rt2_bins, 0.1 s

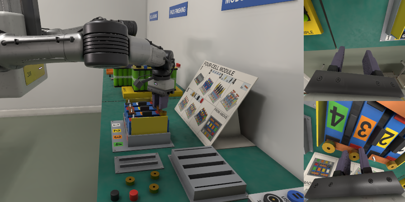R 568 -114 883, 0 0 -100, -58 82 0, 24. L 460 200 989, 0 0 -100, -20 -98 0, 46. Base. Camera 413 -902 1164, 15 94 -32, 99 -15 2

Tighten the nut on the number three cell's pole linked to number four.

0 128 128 128 128 128 128 211 128 128 128 128 128 128 130 128 128 128
